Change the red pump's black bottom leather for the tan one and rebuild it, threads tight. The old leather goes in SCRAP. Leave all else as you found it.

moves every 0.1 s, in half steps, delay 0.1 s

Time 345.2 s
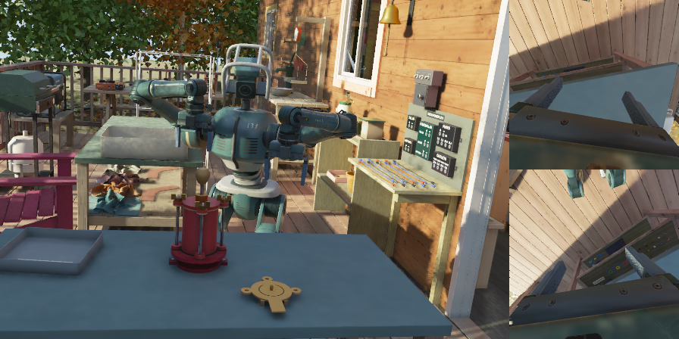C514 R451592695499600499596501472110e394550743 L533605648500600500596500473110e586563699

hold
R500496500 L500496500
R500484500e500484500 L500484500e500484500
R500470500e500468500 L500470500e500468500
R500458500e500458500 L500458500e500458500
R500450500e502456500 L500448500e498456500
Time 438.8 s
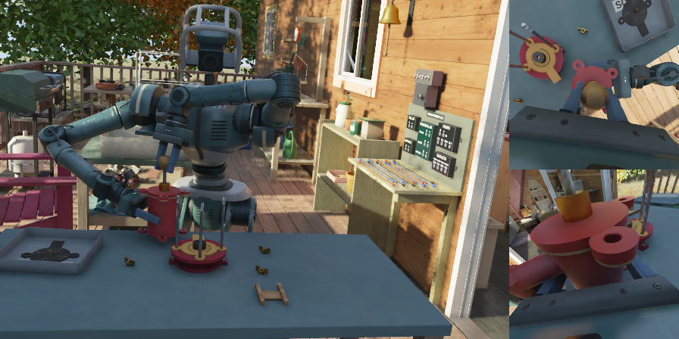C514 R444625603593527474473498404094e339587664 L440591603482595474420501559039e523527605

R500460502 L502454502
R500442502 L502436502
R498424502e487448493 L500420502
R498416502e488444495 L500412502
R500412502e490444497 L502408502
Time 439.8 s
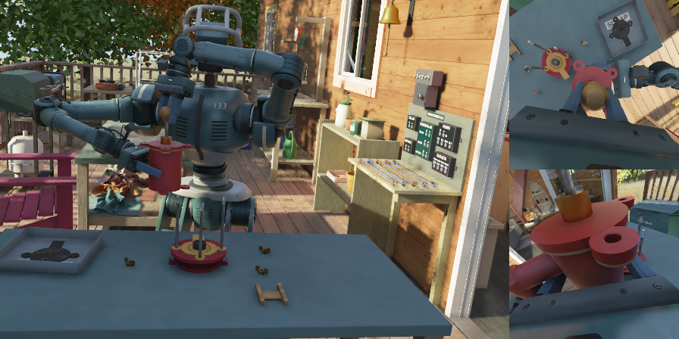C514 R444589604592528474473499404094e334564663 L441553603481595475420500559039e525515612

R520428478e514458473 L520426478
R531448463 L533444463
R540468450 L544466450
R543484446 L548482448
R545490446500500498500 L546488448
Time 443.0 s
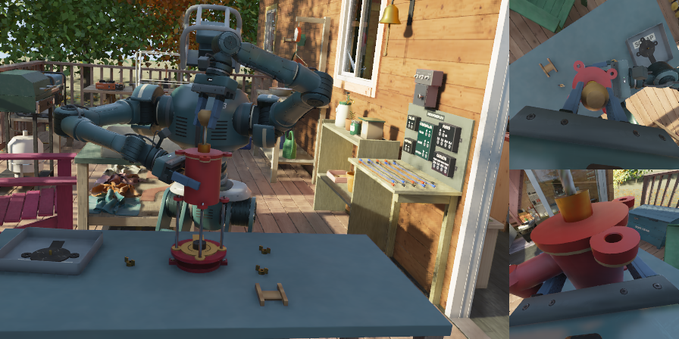C514 R475586566592528473473498404094e365564627 L472551566481594472420501559039e546525611

R498512502 L500510504
R498532502502500498500 L502530502500500498500
R498546502 L502544502
R498556502502500498500 L502554502e512520497
R498556502 L502552502e510518497
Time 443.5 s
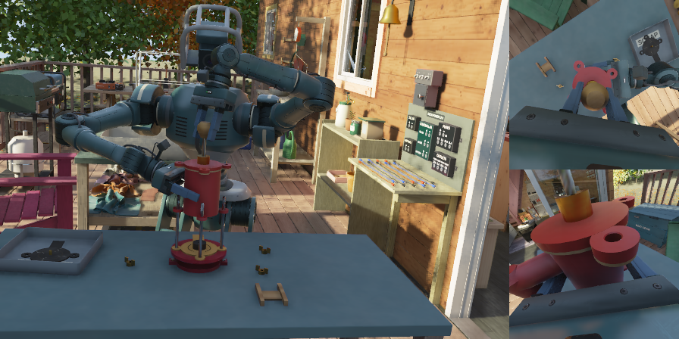C514 R475596566593527474473498404094e365570627 L472560566481594473420501559039e548528610

R498554502502500498500 L502552502e510520495
R498550502 L500548502e505518493
R498536502 L500532502500500496500e502512496
R496518502 L500516504e500506498
R498504502 L500502504
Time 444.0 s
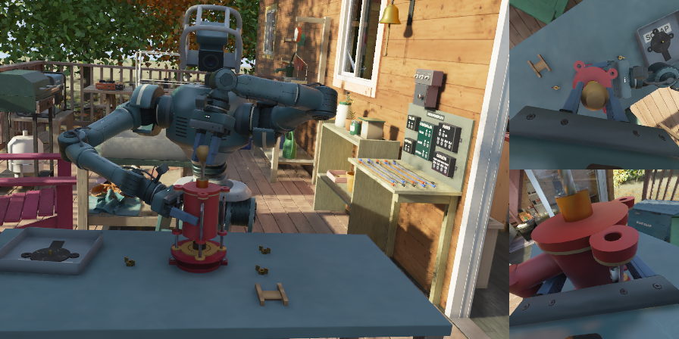C514 R475610566593527474473499404094e367583629 L472575566482595473420502559039e550534608

hold
hold
R498494502 L500492504
R498498502502500498500 L500496502
R498504502 L500502502
R498506502 L502504502
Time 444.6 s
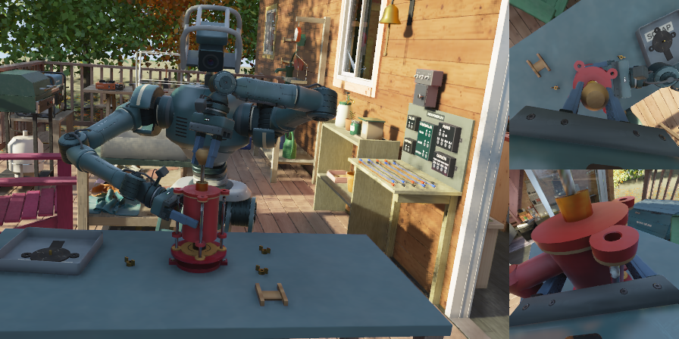C514 R475612566593527474473499404094e368585630 L472576566483595473420502559039e550535608

R498508502 L502506504
R498510502 L502508504
R498514502 L502512504
R498516502e504512504 L502514504
R498514502e504512504 L500512504
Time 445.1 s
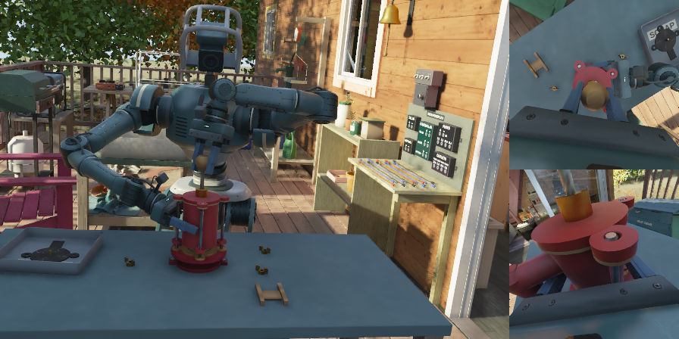C514 R475617566593527474473499404094e369589630 L472581566482595473420502559039e551537608

R498512502e504512504 L500512504
R498504502e502506502 L500512504
Re500500498 L502516502
L502528502
L502538502e500514496
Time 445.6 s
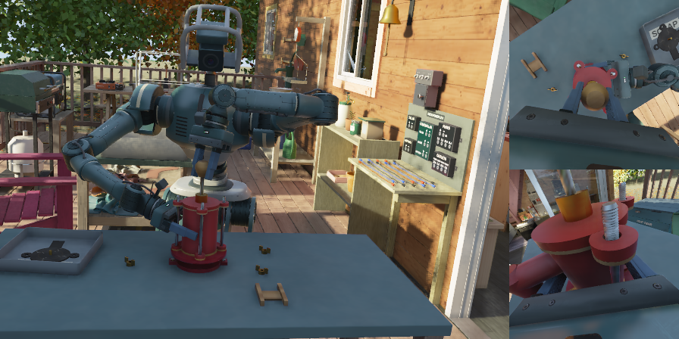C514 R475620566593526474473499404094e370591631 L472584566482594472420502559039e551539607

L502538502e500512496
L502536500e498510496
L502528500e500508498
Le498504498
hold
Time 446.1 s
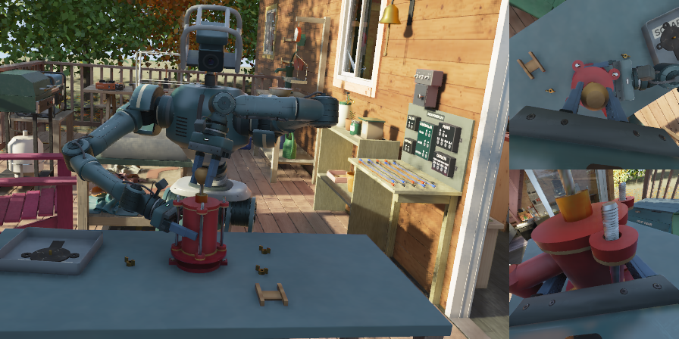C514 R475620566593526474473499404094e370591631 L471589566482594472420502559039e552541607

hold
R498504500502500500510 L502528502504500498519
R498504500502500500508
R500504502
hold
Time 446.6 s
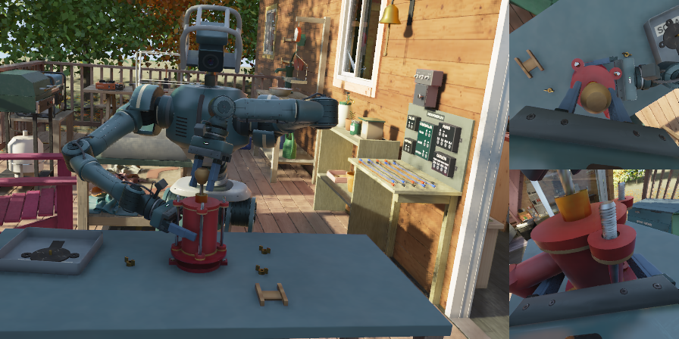C514 R475620566593526474473499404102e370592631 L472592566483595473420502559051e551542607

hold
hold
R494502503 L500492500
R486506505500500502500 L500476500
R471504509 L500450500
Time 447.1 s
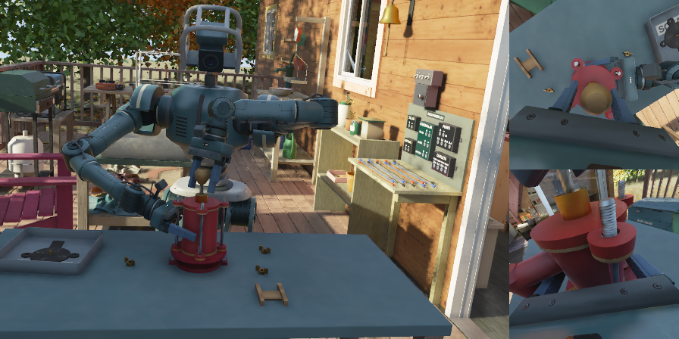C514 R474620567593526474473499404102e369591631 L472592566483595473420502559058e551541607

R453496512500500502500 L500422500
R441490517 L517420511504500498500
R435486518 L547442528508498495500
R433484520e451480532 L574472542511498493493
R435482518e453478534 L587502549515498491500
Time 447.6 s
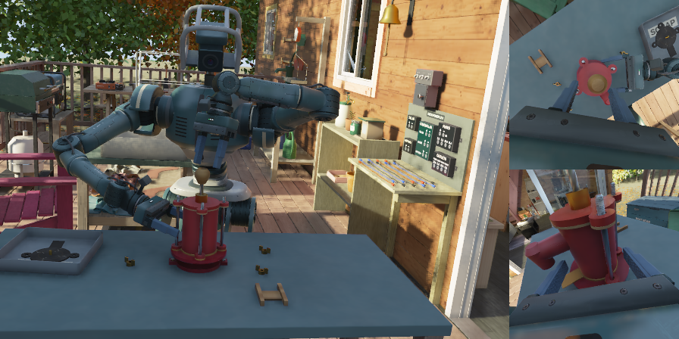C514 R461619570593528474473499404102e359589638 L476575569485596476419502559058e553535610

R445486515e463488531 L591520552515498491500
R463492511 L593524554515498491500
R481496508 L595528554517496490500e564518549
R492498503 L591536552517496490500
R498500500 L580552547515498491500
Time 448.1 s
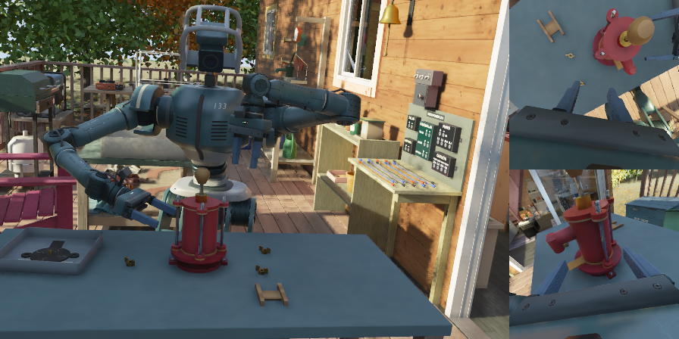C514 R448616574593527474473499404102e350586645 L501579583493599489418500557051e571539621

L568570538511498491500
L551586528509496493500
L530596517
L515604507502496498500
L504606502
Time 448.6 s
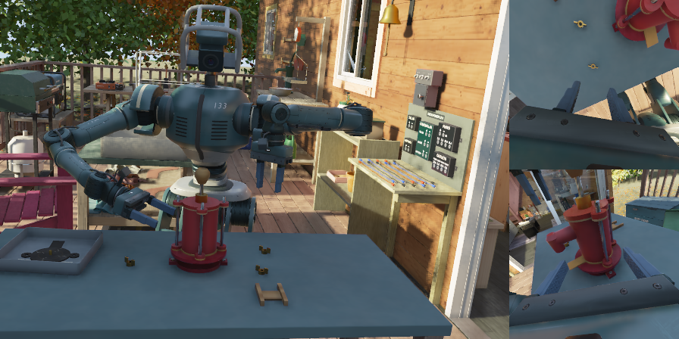C514 R448616574593527474473499404102e350586645 L517599593499600499416500555051e582550631

L500604500500498500500e499526494
L500600500500498500500e497522492
L500584500e497520492
L500558500500498500500e495516492
L500530500
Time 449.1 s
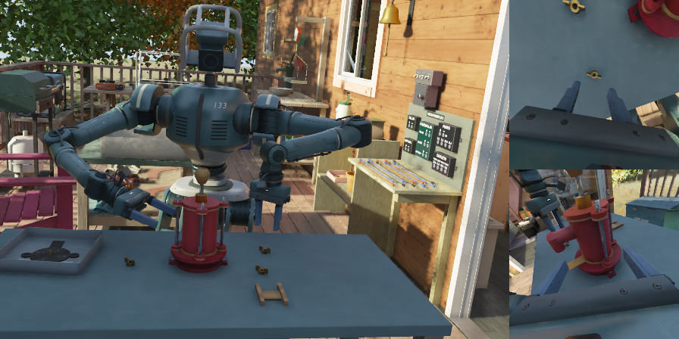C514 R448616574593527474473499404102e350586645 L518627593500600499415500553051e582557629

L500512498
L500502500
hold
hold
R498500498497498508460 L500512500500500500497
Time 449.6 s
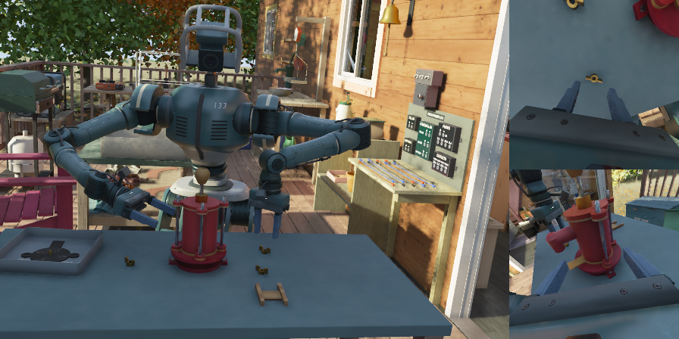C514 R448616574593527474473499404102e350586645 L518631593500600499415500553051e582558629

R496500496491496517460 L500524498500502500500
R495498494488494523460 L500538498
R493498495487492529460 L500544500500504500500
R493496495485490531466 L500538500
R493496495485488531500 L500526500
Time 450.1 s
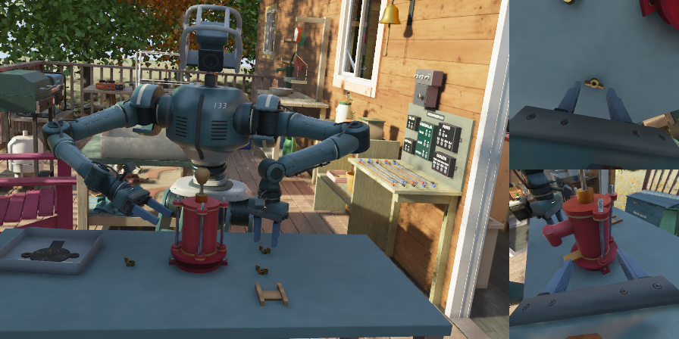C514 R447616573588541475479487403075e350577642 L518639593500600500416500554048e581561627

R492498495487486531500 L500512500
R491498493487486531500 L500504500500500502460
R491496493487486529500 L500500500500500502460
R492496495489484529500 L500498500500500500460
R490498495489482531500 L500498500500500500462
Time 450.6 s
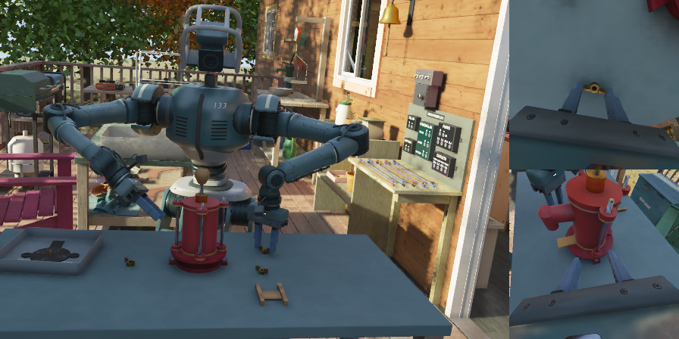C514 R445615571576562478497470405050e353564636 L518642593499600500416500555038e580562627

R489500493489482531500
R489502491490482529500
R487506491490480529500 L500498500
R487508489492480529500 L500484500
R487510489494480529500 L502464500500498500500
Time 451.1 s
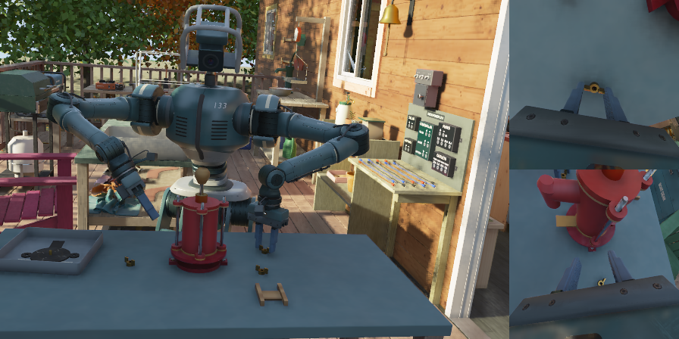C514 R442615569559579483524463410050e359555631 L518642593499600500416500555037e580562627

R485512487494478529500 L506438497500488500500
R483516487494478529500 L509420491500478500500
R483518485496478526500e536484481 L513428489500472498500e509474511
R482520483496476526500 L515448489500466498500
R482524481498476528500 L519458486500462500500
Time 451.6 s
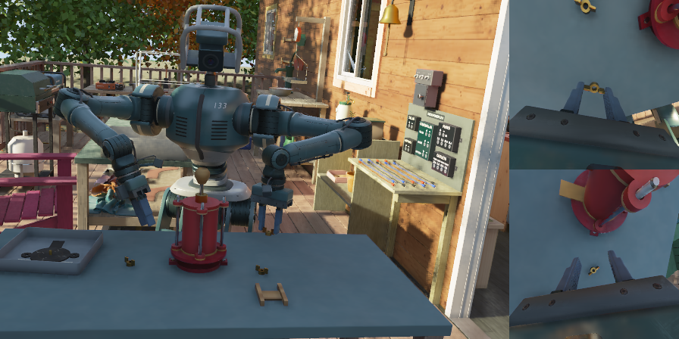C514 R437619565538592489551469420050e367551626 L520626591499600499409500542037e583557631

R480526482500476528500 L519462484500462500500
R480526482500476526500 L517462484500462500500
R480526482500474526500 L517462486502462500500
R480526482502474526500 L517462486500462500500
R480524482504476524500 L519462484500462500500
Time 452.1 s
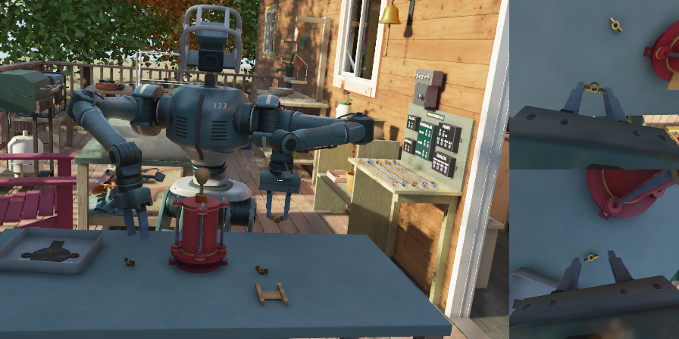C514 R432626560515599495574485435050e379551620 L525615587499600499400499506037e585555633

R483520485504480520500 L519462484500462500500
R487514491503486514500 L517462486500462500500
R493506495501494508500 L517462486500464500500
L517462484500464500500
L517462486500462500500e498486500
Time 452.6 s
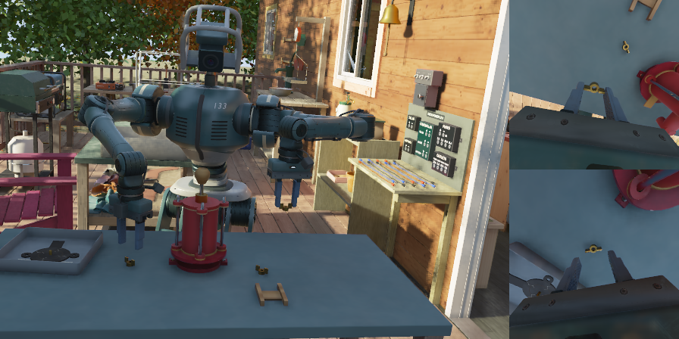C514 R428630557500600499585500448050e388554617 L530604583499600499405499470037e585553635

R500500500500500500500 L517462486500462500500e498486500
L517462486500464498500e498486500
L517462486500464500500
L517462484500462500500
L517464486500464500500
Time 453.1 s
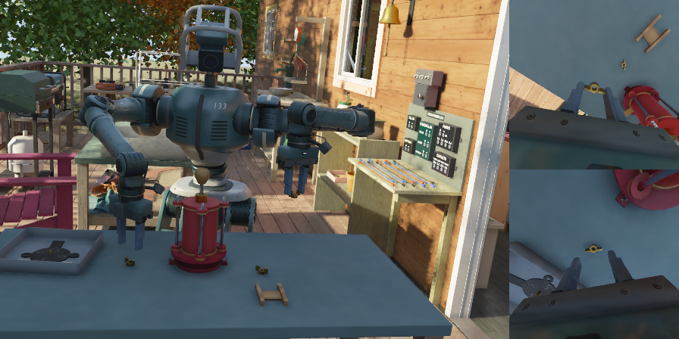C514 R428630557499600499585500448050e388554617 L535594580499600499421499438037e585549635

L513470489500470500500
L509478491500478500500
L493488493
L471498494500496500500
L443502493
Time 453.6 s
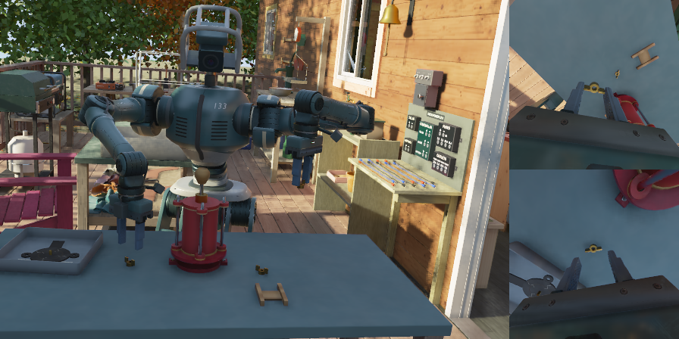C514 R428630557499600499585500447050e388554617 L537586577499600499438499421037e584547634

L423502489
L409502488500498500500
L404502486e445474447
L404500486500498500500
L404500486500498500500
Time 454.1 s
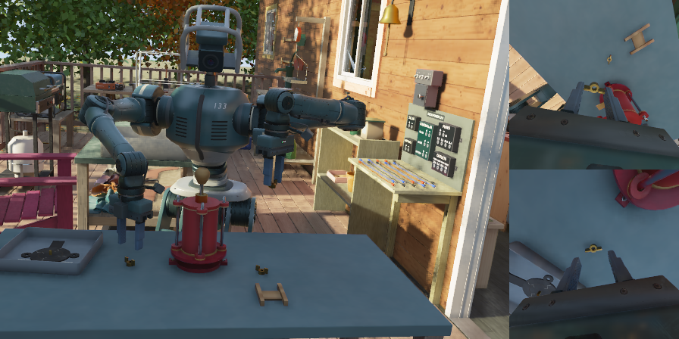C514 R428630557499600499585500447050e388554617 L516587574500600499440499420037e573542622

L406502486500498502500
L415502487500498502500
L437500491
L461500495498498500500
L484500497
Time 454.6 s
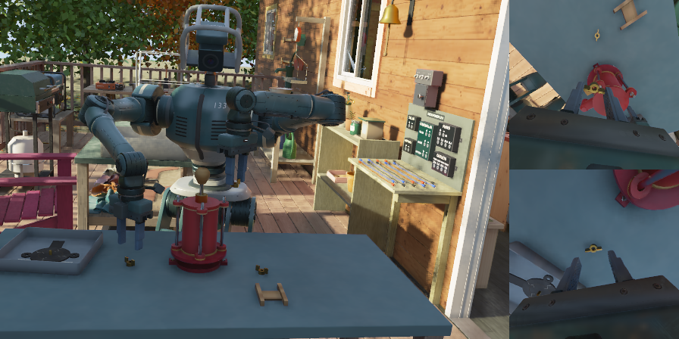C514 R428630557499600499585500447050e388554617 L493587570500600500441500419037e556539610

hold
L500500500
hold
L500502500
L494510499
L488522499
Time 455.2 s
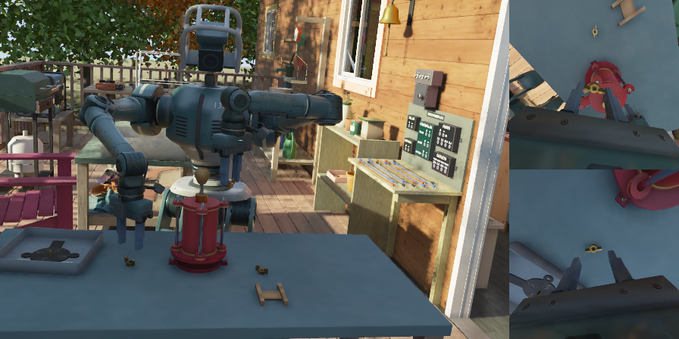C514 R428630557499600499585500447050e388554617 L490587570499600499442499418037e554539609

L486528497
L488528499
L494524501
L498522500
L500520500
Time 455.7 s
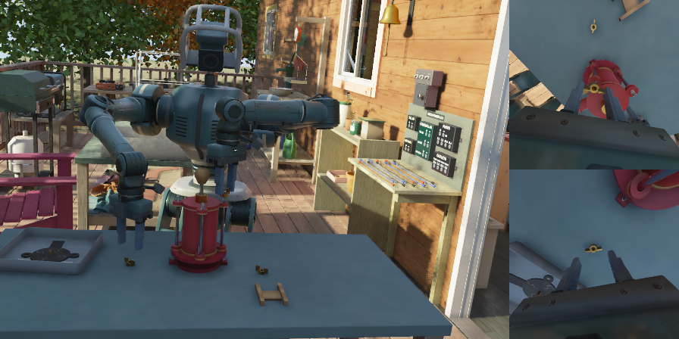C514 R428630557499600499585500447050e388554617 L487594569499600499442499419037e553541607

L502518500502508500500
L502510500502544500500e500502500
L502504500500584500500e500502500
L502502500500602500500
L502502500498598500500
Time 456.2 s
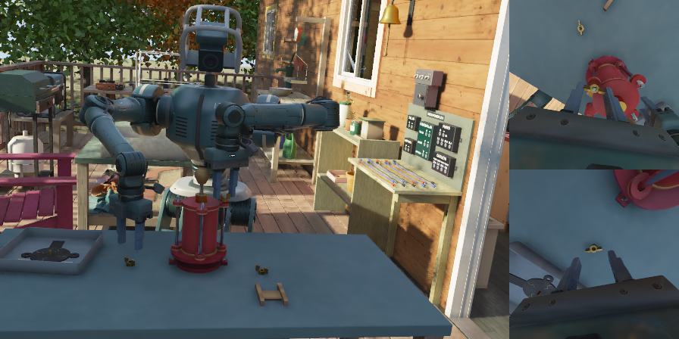C514 R428630557499600499585500447050e388554617 L487597569499600500413499450037e553543607

L502502500498562500500
hold
L502502500500504500500
hold
R500502500500500500497 L502502500500500500510
R500512500500502500500 L502502500500500500508
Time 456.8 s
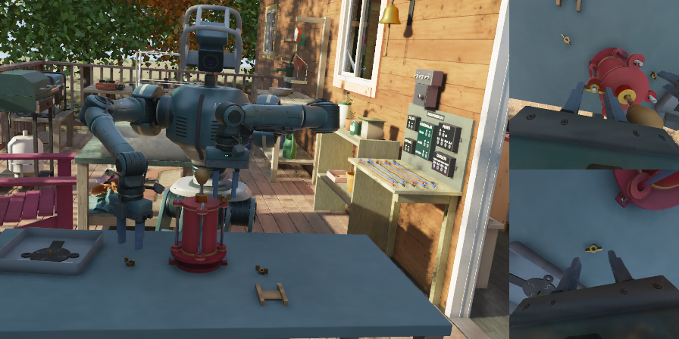C514 R428630557499600499585500447050e388554617 L487597569499600499401499485037e553544607

R500524500500506500500
R498538500500510500500 L498498504
R498546500500510500500 L497496510
R500538502500506500500 L498496518
R500526500 L500500524
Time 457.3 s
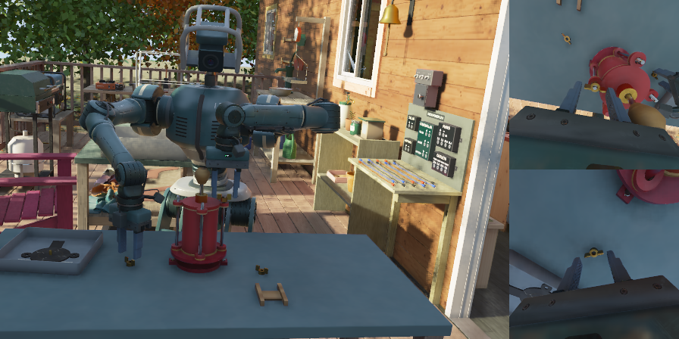C514 R427638557499600499582500442047e389559617 L487597570499600499401499485045e553544607

R500514500 L510500525
R500504500500500500460 L518500521
R500500500500500500460 L525500516
R500500500500500500460 L533500509
R500500500500500500490 L540500496
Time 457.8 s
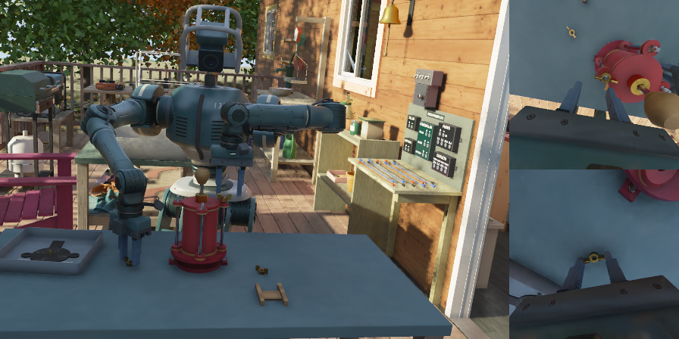C514 R427641557499600499581500442037e390561616 L491597576499600499401499485045e558545610

R500500500500500500490 L542500480
R500500500500500500490 L531500459
R500498500 L513500447
R500486500 L491502447500500498500
R500468500 L470502458e460492477
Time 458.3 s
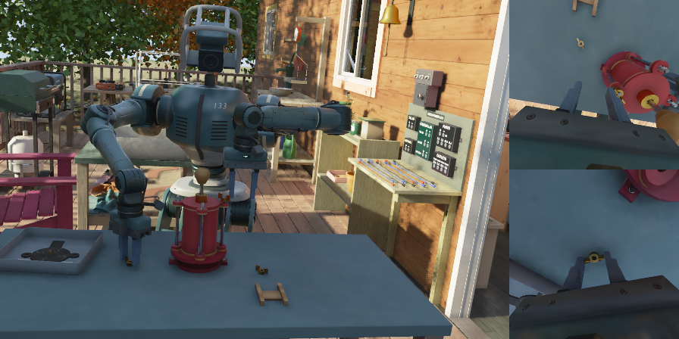C514 R427641557499600499581500442037e390561616 L499597569499600500401499485045e562546611

R494442501 L457500486
R486420499 L455498512
R476410500 L465500537
R468408503 L481500554
R460410504e472446519 L505500556
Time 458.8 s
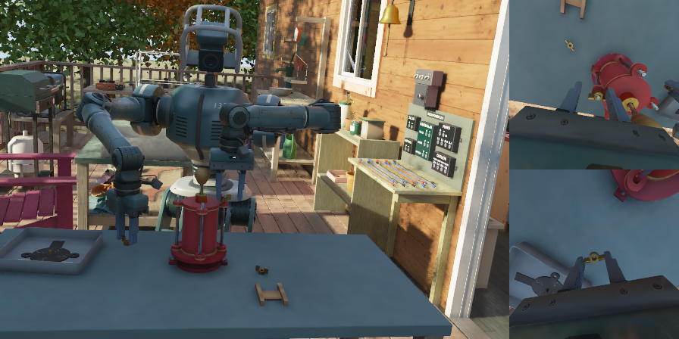C514 R425624557499600499581500442037e385551618 L490597568500600499401500485045e554545607

R458410502 L528500544
R458412500 L544500518
R458412502 L545500492
R458414502 L535500465
R460422502 L519500446
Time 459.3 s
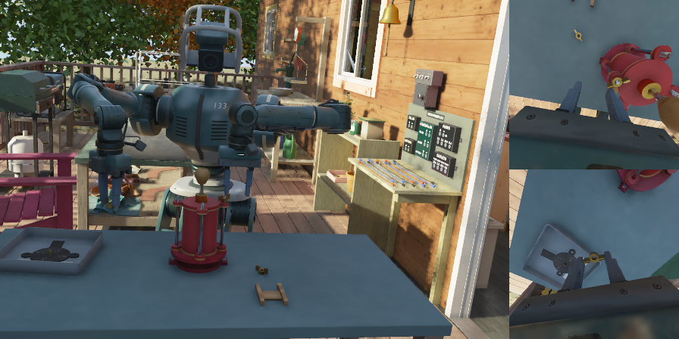C514 R413599558500600499581500441037e377538624 L497597575499600499401499485045e562545612

R470444499 L495502444
R482466500 L476502454
R492484501 L460500481
R498494500 L455500508
L461500534e490490497
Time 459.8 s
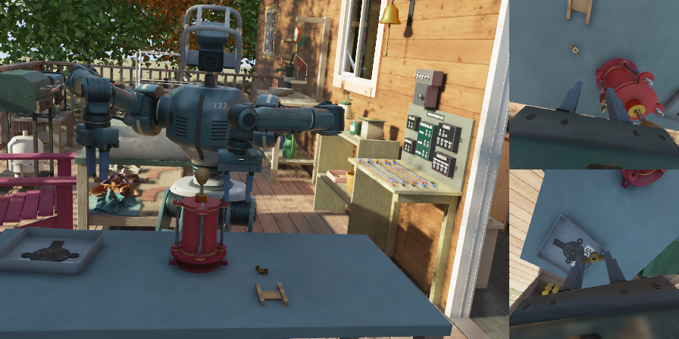C514 R406586558500600500581500441037e375533626 L495598564500600500401500485044e556546608

L474500550e505486506
L501500556e523494514
L524500548
L540500523
L546500496
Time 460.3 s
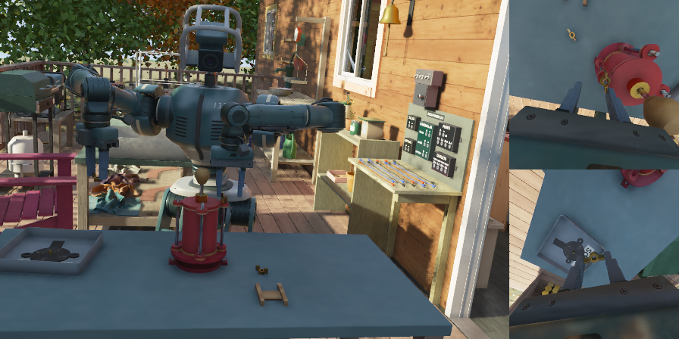C514 R406586558500600500581500441037e375533626 L491598576499600499401499485045e559544610

L540500470
L526500450
L499500444
L478500452
L460500475
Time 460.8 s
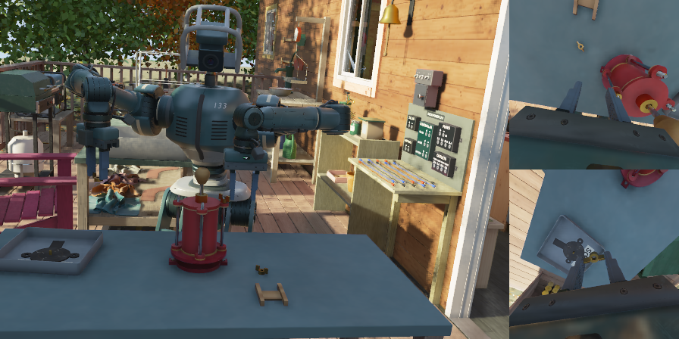C514 R406586558499600499581500441037e375533626 L499598567499600500401499485045e560546611

L454500498
L467500511
L481500514
R500500500 L489500507
L488500497
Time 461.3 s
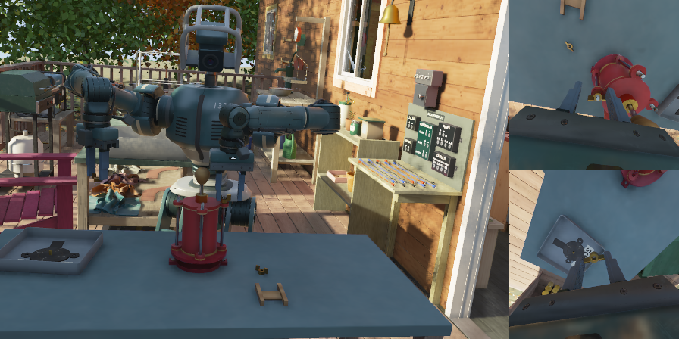C514 R406586558499600500581500441037e375533626 L490598566500600499401500485045e553545607

L492502495
hold
L500500500
hold
R502500500 L500496500
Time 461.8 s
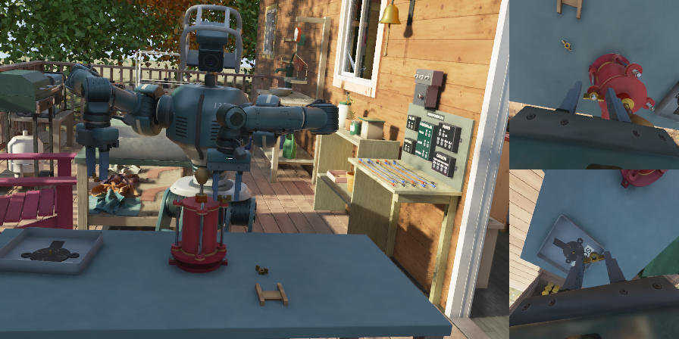C514 R406586558499600500581500441037e375533626 L489598565500600499401499485045e552545606

R512500503 L500484500
R531500505 L506468499500502500500
R557500507 L527462506500512500500
R579500511e539488489 L553464511500520500500
R592502514 L574478518500528500500
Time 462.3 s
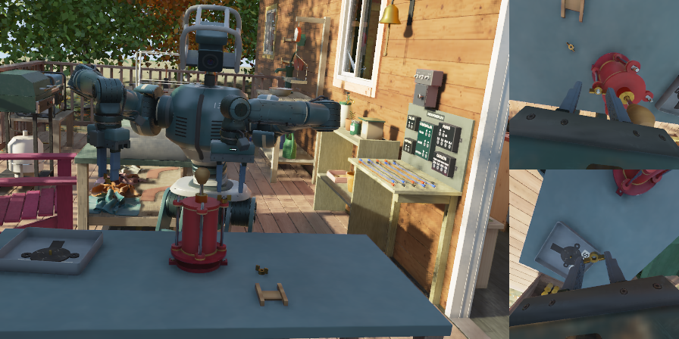C514 R415586559500600500581500441037e378533625 L492591566500600499400499491045e554543607

R596500514 L586496521500534500500
R596502514 L592504520500538500500e571508550
R596502514 L592506520500538500500
R592502514 L590506520500536500500
R583500511 L588506520500536500500
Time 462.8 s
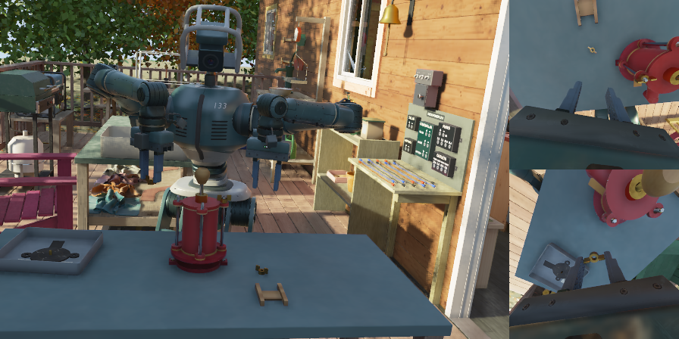C514 R442586563499600500581500441037e393531622 L517590572499600499403499524045e572545619

R563500509 L588504520500536498500
R539500507 L582504519500534498500
R518500502 L559504513500526500500
L537502507502516500500
L516500503
